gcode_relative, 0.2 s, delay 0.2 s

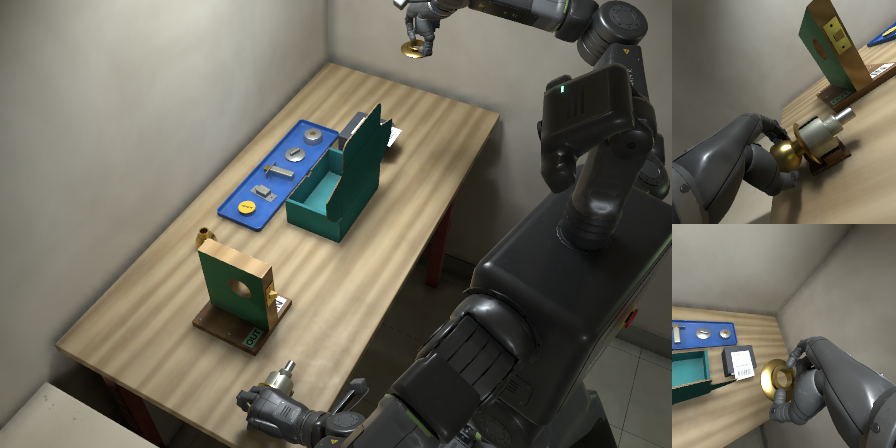R 551 -377 1191, 0 0 -100, 87 -49 0, 22, tips 17 21 107, 17 71 108, 7 45 63, -10 43 56, -22 41 51. L 320 336 841, 49 13 -86, -83 -23 -50, 42, tips 15 -16 124, 24 -72 125, 6 -75 125, -10 -42 56, -22 -42 51. Base. Camera -145 623 1939, 46 -49 -74, -73 -68 0

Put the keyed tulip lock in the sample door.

T1 G91 G1 X0.0 Y0.0 Z0.0 A0.0 B0.0 C0.0 S7.0
T2 G91 G1 X0.2 Y0.1 Z-1.0 A-0.2 B-0.1 C-0.1 S27.0
